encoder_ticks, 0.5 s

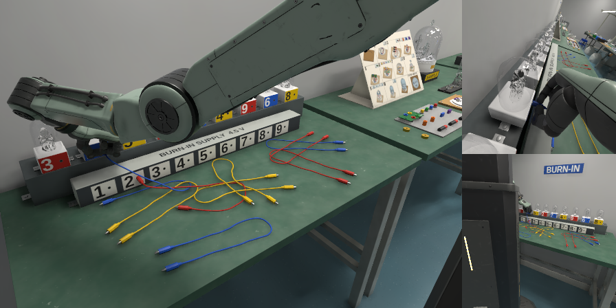R joints -1 48 42 -39 -99 130, 746 -142 100, 25 -18 -95, -59 -81 0, 0, tips 21 43 128, 25 65 131, 8 54 76, -14 52 67. Torso joints 680. Base. Camera 136 427 554, 34 -79 -51, -92 -39 0
2039,2594,2523,1599,917,3522,0,21,43,128,25,65,131,8,54,76,-14,52,67,680,0,0,2048

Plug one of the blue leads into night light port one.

2046,2642,2433,1608,948,3549,0,26,66,114,29,43,115,8,55,75,-14,53,67,680,0,0,2048
